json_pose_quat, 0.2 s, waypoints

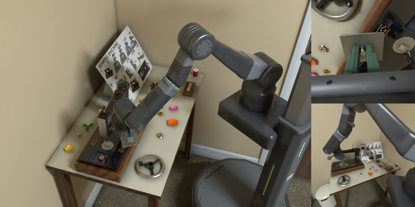R 284 553 137, 18 -15 -97, 41 91 -7, 12. Base. Camera -559 1095 1231, 58 -47 -67, -63 -77 0
{"arm": {"position": [0.284, 0.553, 0.137], "rotation": [0.107, 0.204, 0.971, -0.057], "gripper": 0.012}, "base": [0.000, 0.000, 0.000]}

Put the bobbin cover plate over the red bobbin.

{"arm": {"position": [0.314, 0.676, 0.122], "rotation": [0.070, 0.444, 0.893, -0.031], "gripper": 0.000}}
